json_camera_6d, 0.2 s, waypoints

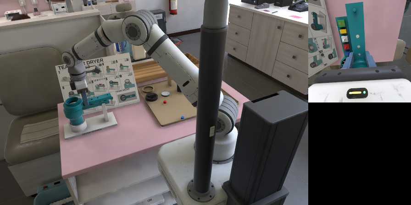R -327 -8 1096, 7 83 55, 37 49 -79, 35. Base. Camera 771, -6 -83 -56
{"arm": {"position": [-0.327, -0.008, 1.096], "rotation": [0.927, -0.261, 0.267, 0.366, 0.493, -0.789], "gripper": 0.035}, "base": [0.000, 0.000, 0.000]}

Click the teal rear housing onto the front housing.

{"arm": {"position": [-0.337, -0.015, 1.110], "rotation": [0.928, -0.255, 0.272, 0.367, 0.495, -0.787], "gripper": 0.025}, "base": [0.000, 0.000, 0.000]}
